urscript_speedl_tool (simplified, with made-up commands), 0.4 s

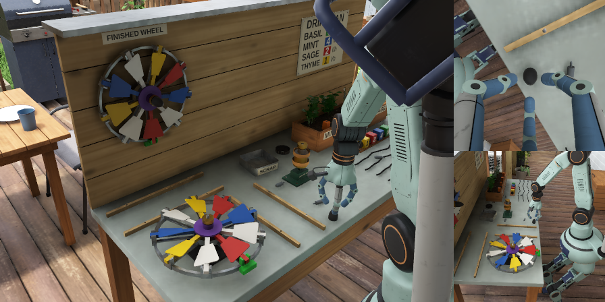R 322 703 934, 0 100 -1, 24 1 97, 41, tips 0 -29 146, 25 14 146, -25 15 147. Base. Camera 1607, 0 49 87, 100 0 0

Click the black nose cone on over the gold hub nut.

speedl(in_tool([-0.003, 0.001, 0.002, 0.00, 0.01, 0.01]), a=5)
rq_move(180)
set_thumb([0.000, 0.000, 0.000])
set_index([0.000, 0.000, 0.000])
set_middle([0.000, 0.000, 0.000])
set_base([0.000, 0.000, 0.000])
